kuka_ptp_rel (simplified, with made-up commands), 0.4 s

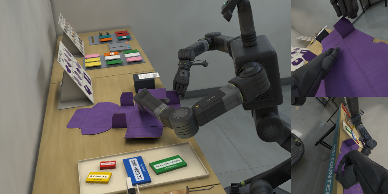R joints 83 68 -78 134 93 -49 -31, 364 -134 840, 21 9 -97, 1 100 9, 0, tips 17 39 106, 19 51 108, 6 43 69, -10 42 60, -22 40 55. L joints 77 29 -76 87 96 -53 -39, 519 -7 771, 4 -14 -99, -6 99 -14, 32, tips 56 -104 74, 27 -145 95, 4 -157 98, -18 -146 96, -40 -123 85. Torso joints 182. Base. Camera 258 1755 1643, 14 -91 -38, -99 -12 -8

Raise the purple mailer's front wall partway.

R: PTP_REL {A1 0.05, A2 -0.37, A3 0.10, A4 -0.79, A5 0.41, A6 -0.17, A7 -0.54}
L: PTP_REL {A1 0.05, A2 -0.09, A3 0.04, A4 -0.18, A5 0.08, A6 -0.07, A7 -0.09}
L: GRIP(16.6)
L: SET_index({index_x 0.7, index_y 0.3, index_z 1.5})
L: SET_middle({middle_x -0.2, middle_y 1.5, middle_z 1.6})
L: SET_ring({ring_x 0.8, ring_y 0.9, ring_z 2.1})
